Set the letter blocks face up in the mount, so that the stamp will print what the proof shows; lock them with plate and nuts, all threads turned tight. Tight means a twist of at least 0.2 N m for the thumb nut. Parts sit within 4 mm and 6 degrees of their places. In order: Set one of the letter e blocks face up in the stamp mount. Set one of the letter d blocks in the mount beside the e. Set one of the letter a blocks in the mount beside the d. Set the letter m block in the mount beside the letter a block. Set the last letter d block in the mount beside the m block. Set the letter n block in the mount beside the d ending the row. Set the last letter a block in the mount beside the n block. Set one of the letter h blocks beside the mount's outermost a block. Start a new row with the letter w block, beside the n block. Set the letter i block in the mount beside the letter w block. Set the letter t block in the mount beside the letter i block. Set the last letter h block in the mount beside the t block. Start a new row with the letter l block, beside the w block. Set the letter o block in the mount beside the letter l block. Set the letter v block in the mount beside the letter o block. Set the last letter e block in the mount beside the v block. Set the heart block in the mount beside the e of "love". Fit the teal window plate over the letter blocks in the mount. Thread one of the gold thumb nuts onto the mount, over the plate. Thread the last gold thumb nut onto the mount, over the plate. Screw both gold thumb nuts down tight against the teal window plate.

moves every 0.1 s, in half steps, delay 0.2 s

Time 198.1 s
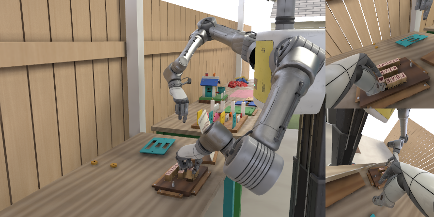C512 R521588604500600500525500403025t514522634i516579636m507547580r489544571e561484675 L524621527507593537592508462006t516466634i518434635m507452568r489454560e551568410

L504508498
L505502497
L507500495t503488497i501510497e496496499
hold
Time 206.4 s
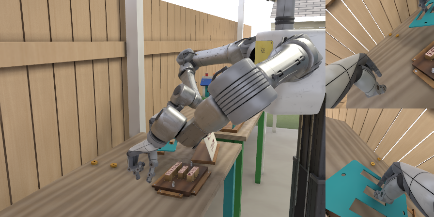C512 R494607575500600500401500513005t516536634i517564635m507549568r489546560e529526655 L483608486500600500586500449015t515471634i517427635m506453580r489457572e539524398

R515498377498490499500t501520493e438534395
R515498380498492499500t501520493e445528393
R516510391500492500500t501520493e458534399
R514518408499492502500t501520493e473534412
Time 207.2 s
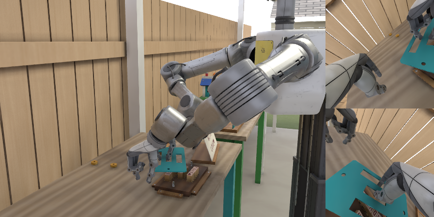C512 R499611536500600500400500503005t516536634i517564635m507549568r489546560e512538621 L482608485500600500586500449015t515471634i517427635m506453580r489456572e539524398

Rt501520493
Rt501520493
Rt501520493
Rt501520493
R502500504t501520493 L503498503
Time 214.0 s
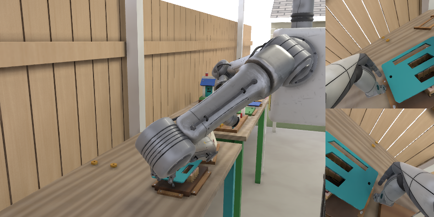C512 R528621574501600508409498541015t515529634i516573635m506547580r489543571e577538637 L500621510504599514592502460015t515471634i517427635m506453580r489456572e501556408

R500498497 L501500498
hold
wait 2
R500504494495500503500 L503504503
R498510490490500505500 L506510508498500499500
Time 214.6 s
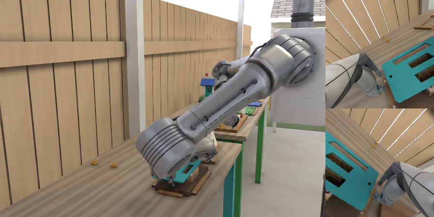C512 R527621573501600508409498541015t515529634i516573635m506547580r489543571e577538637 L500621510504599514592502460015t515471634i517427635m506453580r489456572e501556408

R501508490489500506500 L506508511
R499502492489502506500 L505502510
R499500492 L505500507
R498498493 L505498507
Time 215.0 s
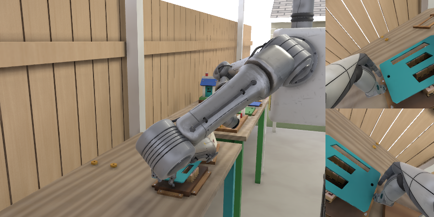C512 R527622571497600501409497541015t515529634i516573635m506547580r489543571e579540638 L500623512504599513592501460015t515471634i517427635m506453580r489457572e501557410

hold
hold
R500494497 L505494504
R501492496 L506492502i500500501
R502492494 L507492501
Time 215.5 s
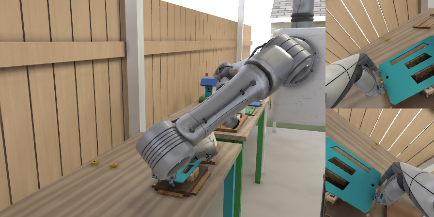C512 R526623571497600500409497542015t515528634i516573635m506547580r489543571e580541637 L500623513504599513592501460015t515471634i516427635m506453580r489457572e501558411

R508494491 L511496499
R516496490500498500500i501500501 L520498496
R522496487e498502499 L528498493
R521498489e497502497 L527498494
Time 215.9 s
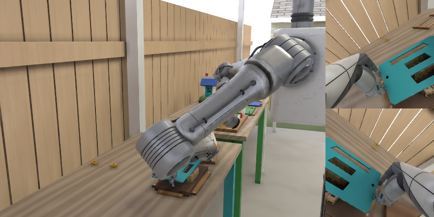C512 R527622570497600500409497542015t515528634i516573635m506547580r489543571e580541638 L501622512504599513592501460015t515471634i516427636m506453580r489457572e501558411

R515498489i500499500 L518498497i500501499
L510498501
Ri500498499
hold
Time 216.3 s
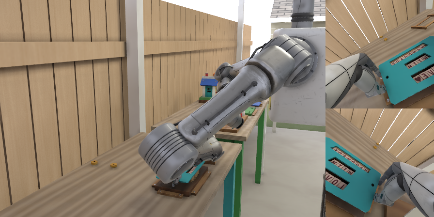C512 R531622569497600500409497541015t515528634i516573636m506547580r489543571e580542638 L505622511504599513592501460015t515471634i516427636m506453580r489457572e503559410

hold
R502498494t500501501
R502500494500500503500 L504498501
Rt500501500 L504500501
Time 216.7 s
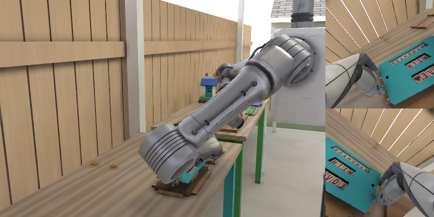C512 R531622569497600500409497541015t515528634i516572635m506547580r489543571e580542638 L505622511504599513592501460015t515472634i516428635m506453580r489457572e503559410

L503500503502500501500
hold
Li500499501
Rt500501499
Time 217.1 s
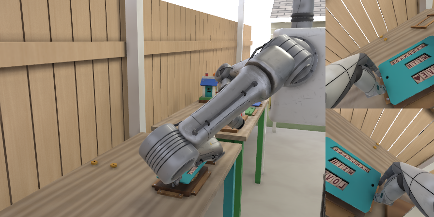C512 R531622569496600501409496541015t515528635i516572635m506547580r489543571e580542637 L505622511504599513592502460015t515472634i516428635m506453580r489457572e503560409

Rt500502499
hold
R501498496498500499500i500499500 L503498503500500497500
R501500496498500496500t500501500i500499500 L503500503
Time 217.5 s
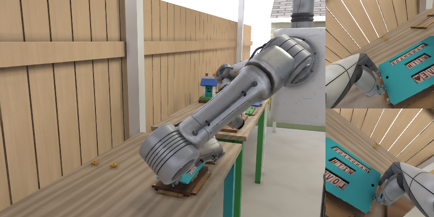C512 R531622569496600501409496541015t515528634i516572635m506547580r489543571e580542637 L505622511504599513592502460015t515472634i516427636m506453580r489457572e503560409

Ri500499500 L503500503500500497500i500500499
R498500496
L503500503i500500499
R501500496
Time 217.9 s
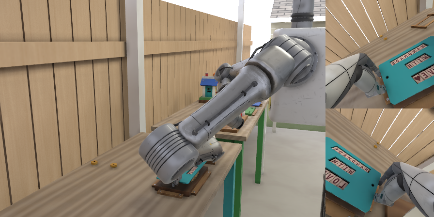C512 R531622569498600500409498541015t515529634i516573635m506547580r489543571e580542637 L505623511505599513592500461015t515472634i516427636m506453580r489457572e503559410

R501500496 L503502503
R501502496 Le495496506
L506500502t500498499r500500499
Lt500498500m500500499
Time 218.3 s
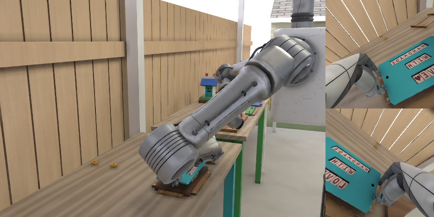C512 R531623569498600500409498541015t515528634i516573636m506547580r489543571e580542637 L505623511505599512592500461015t515472634i516427635m506453580r489457572e503560410

Lm500500498r500500498
L503498503
hold
L503500503
R501500496i501500500 L506502502
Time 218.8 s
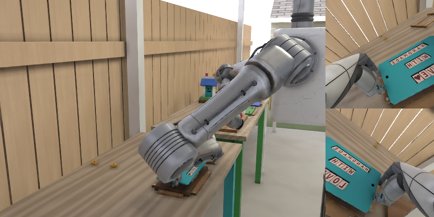C512 R531623569498600500409498541015t515528634i516573635m506547580r489543571e580543637 L505623511505599513592500461015t515471634i516427635m506453579r489456570e503559410

R501502496t500502500 L506504502
hold
R501502496 L503504503
R501502496t500501500
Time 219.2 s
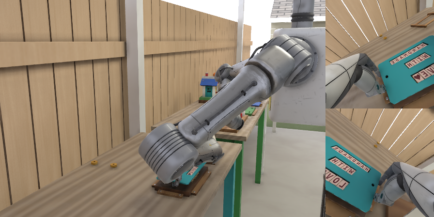C512 R531624569498600500409498541015t515529634i517573636m506547580r489543571e580543637 L505624510505599513592500461014t515470634i516427635m506453578r489456570e503559410

R501502496 L503502503
R498502496i500498499 L503502503
R498504496 L503504503
L504504501
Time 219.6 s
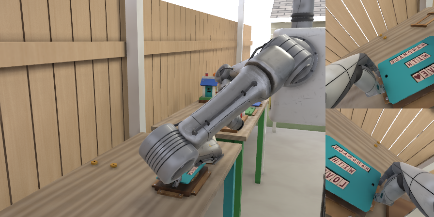C512 R531624569498600500409498541015t515529634i517573636m506547580r489543571e580543637 L505625511505599513592500461014t515470634i516427635m506453578r489456570e503560410

R501500496t500501500i500499500
Rt500501500
Rt500500499 L503500503
Rt500500499
hold
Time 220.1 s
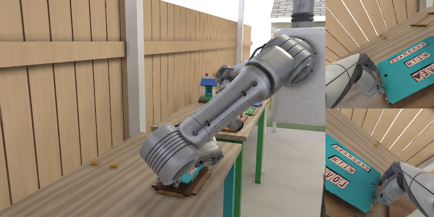C512 R531625569498600500409498541015t515529634i516572635m506547580r489543571e580544637 L505625511505599513592500461014t515470634i516427635m506453578r489456570e503560410

R503498503t500500501 L500500494
R505498510 L496500486
R506498508t500501500m500500499r500500499
Rt500500499i500501501m500500501r500501500 L500496494t500502500m500500502r500500502
R502498501501498496500m500500501r500500501 L501484498496502502500
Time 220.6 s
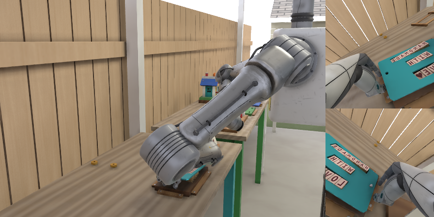C512 R531625570498600500409498541015t515528635i517572635m506547580r489543571e581543638 L505626509506599513592500461014t515470634i516427635m506453578r489456570e504559408

R502498504502498494500t500499500r500500501 L500476497492502503500t500501500
R502498501504498495500i500499499e486488498 L501480498492500503500
L501490498496500502500
hold
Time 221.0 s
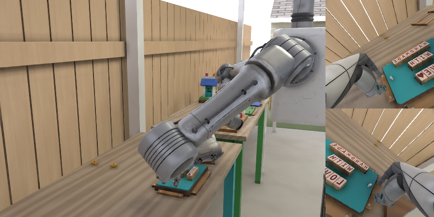C512 R531625571501600501408500540016t515528634i517573636m506547580r489544572e581542638 L504623508504599509592500460015t515471634i516427635m507453580r489457571e503558409

R503498500
hold
R502494501503500500500
R503488503506502500500
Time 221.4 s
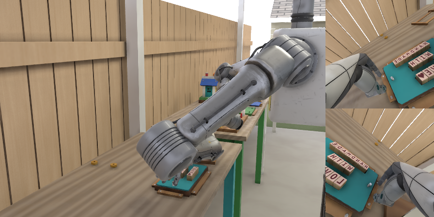C512 R532625570501600502408500540015t515528634i517572635m506547580r489544572e580541638 L504622508504600508592500460015t515471634i516427635m507453580r489456571e502558409

R505478504511502499500
R506472505514504499500
R506476502513504498500
R504484501510502498500
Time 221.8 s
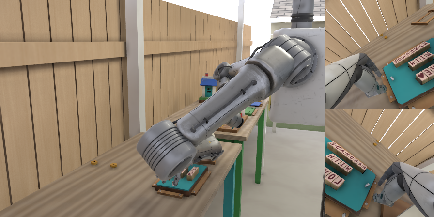C512 R532621572502600508409498541015t515528634i517572635m506547580r489544572e578540637 L504622508504600508592500460015t515471634i516427635m507453580r489456571e502558409

R502492501
hold
hold
hold
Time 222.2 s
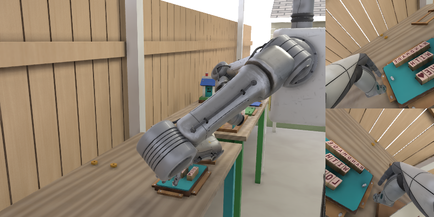C512 R532619572503599512409497542015t515528634i517572635m506547580r489544572e576540636 L504622508504600508592500460015t515471634i516427635m507453580r489456571e502558409

Lt500501500i500499501m500500501
Lt498509502i500489503m500499509
Lt497518502i503479503m498486535
Lt495530500i506474501m497457550
Lt496528497i507479498m500445541
Lt497519496i506486497m502452517
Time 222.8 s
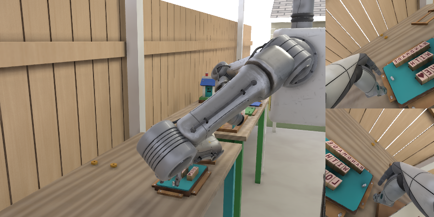C512 R532619572503599512409497542015t515528634i517572635m506547580r489544572e576540636 L504622508504600508592500460031t513481636i517415638m506452595r489456571e502558409

Lt499509498i504491498
Li502493498m501488499
Li501493498
Rt500499501i500502501
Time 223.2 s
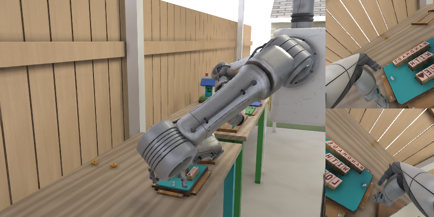C512 R532619572503599512409497542015t515528634i517572635m506547580r489544572e576540636 L504622508504600508592500460099t509509633i525395637m506392636r489456571e502558409

Rt499492502i500512503m500501509
Rt497481502i502522503m499513535
Rt495470499i506530499m499543550
Rt496474498i506521499m499555541
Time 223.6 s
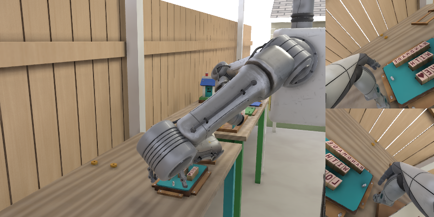C512 R532619572503599512409497542020t514526635i517577637m506547583r489544572e576540636 L504622508504600508592500460104t509510633i526388635m507387635r489456571e502558409

Ri506514498m502549517
Rt499493499
Rt499495499i502505499m501512499
hold
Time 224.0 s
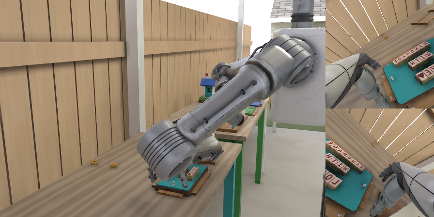C512 R532619572503599512409497542094t509494634i524607636m506601636r489544572e576540636 L504622508504600508592500460104t509510633i526388635m507387635r489456571e502558409

R500492497m500502500 L503492500t501495500i500503500m500504500
R495482490e486488495 L503476500t501491500i500506500m500508500e489484504
R489476485e478484491 L502460501t502490500i500508500m500510500e485476505
R486476485 L496448505t502490500i500507499m500511500e481470507
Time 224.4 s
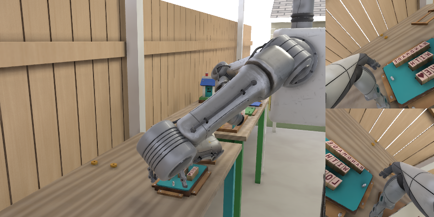C512 R532619572503599512409497542104t509490633i525610636m507613635r489544572e576540636 L504622508504600508592500460103t509508633i526390636m506388635r489456571e502557409

R480478490499496502500 L483454517500502500500t502490500i500507499m500511500
R470482498497488500500 L463472536499506502500t502490501i500509500m500511501
R454472510494478500500 L439490561497510500500t502489500i500510500m500510500
R439452524492468501500e519418533 L416496580496512502500t502489500i500510500m500510500e462472565
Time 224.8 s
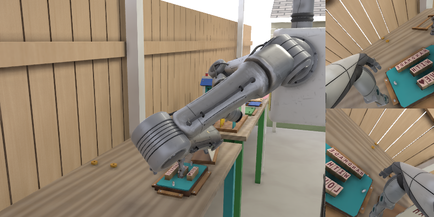C512 R529614569502599512409497541104t509490633i525610636m507613635r489544572e572537634 L503613510504600509591500459077t511495633i525400635m506402635r489456571e498552411

R440434543489460501500e544396547 L402498593497514503500t501497500i500510500m500505500e460468576
R453422568489456501500e576384556 L398496597497516503500t500498500i500505500m500505500e464470580
R480418589489458501500e604386557 L397496596499516504500t500502500i500501500m501500500e470474583
R505416603489462501500e624390550 L396494597499514504500t500496500i500501500m500503500r500500499e475478589
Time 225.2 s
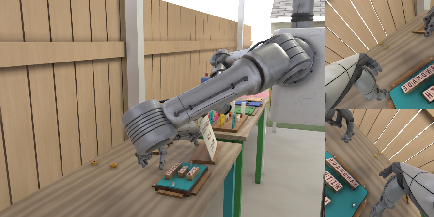C512 R516604575501600507402499517104t509490633i525610636m507613635r489544572e580516643 L484612527504600505587499451053t513483634i525415635m506415635r489456571e489545427

R517432592492472501500e608414531 L397496596499514504500t500500501m500501500r500500499e479480596
R514454560494484500500 L396496597499516504500t500499500i500501500r500501500e485482602
R506478527497492500500 L395498595499516504500t500494499i500504499m500503499r500500499e491482607
L393498595499514504500t500498500i500502500m500501500r500500501e499482616
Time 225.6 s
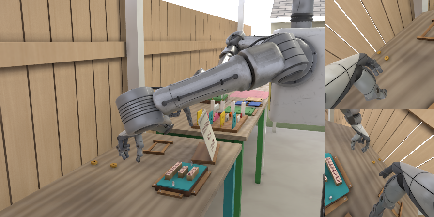C512 R516590594499600501400499494104t509490633i525610636m507613635r489544572e600499650 L462612547503600502581499442050t513482634i525416635m507417635r489457571e485540446

L401498589499512504500e508486621
L414498579500512506500r500500501e516490615
L436496558500510506500t500501500m500499500
L462496534
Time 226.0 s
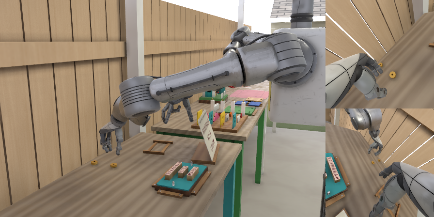C512 R516588596500600500400500491104t509490633i525610636m507613635r489544572e602497650 L443612565502600500575498434046t514480634i525418635m507418635r489457571e484537464

L482498511502502504500
R501496496
hold
L503498497
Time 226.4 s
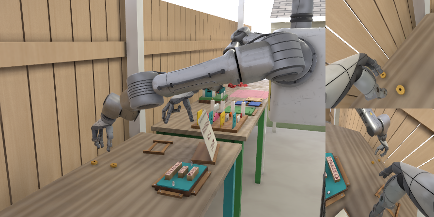C512 R516588596499600500400499492104t509490633i525610636m507613635r489544572e602497650 L433611574500600500572499431047t513481634i525418635m507417635r489457572e487536477

hold
hold
hold
L502498494
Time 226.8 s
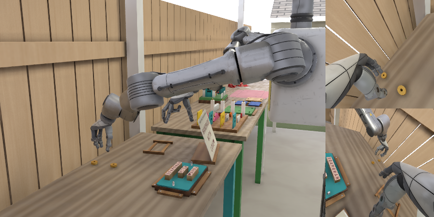C512 R516588596500600500400500492104t509490633i525610636m507613635r489544572e602497650 L433612574500600500572500431047t513481634i525418635m507417635r489457572e487536477

R501498496
L502498494
hold
hold
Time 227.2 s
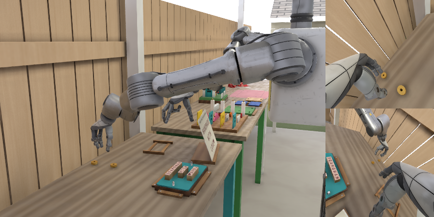C512 R516588596500600500400500492104t509490633i525610636m507613635r489544572e602497650 L433612574500600500572500431047t513481634i525418635m507417635r489457572e487536477

B501500500
B507500500
B518501501
B529501501
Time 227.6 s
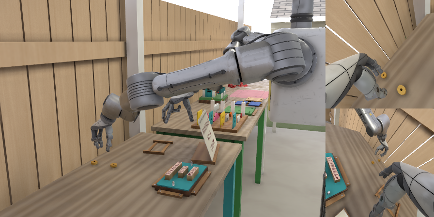C512 R516588596499600500400499492104t509490633i525610636m507613635r489544572e601497651 L433611574499600500572501431047t513481634i525418635m507417635r489457572e486536477

B534501501
B533501501
B525501501
B513501500
